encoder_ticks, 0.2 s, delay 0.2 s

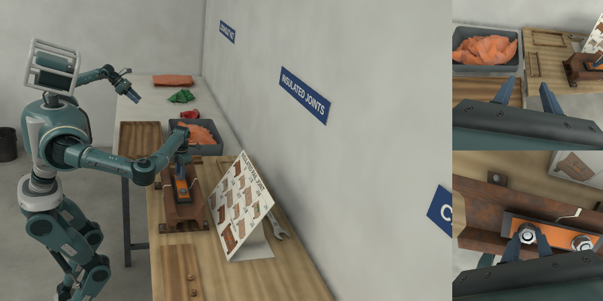R joints 81 39 -75 88 -98 99 33, 517 -202 132, 1 0 -100, 26 -97 0, 29. L joints 71 88 -43 125 -85 66 15, 440 309 320, 67 -32 -66, -43 -90 1, 50. Torso joints 395. Base. Camera 17 -1610 1018, 41 80 -45, 91 -41 9
2966,2488,1200,3048,933,3175,2421,29,2858,3049,1555,3470,1076,2799,2218,50,395,0,0,2048

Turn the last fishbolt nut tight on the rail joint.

2949,2480,1225,3041,916,3192,3005,19,2858,3048,1555,3470,1075,2799,2218,50,395,0,0,2048
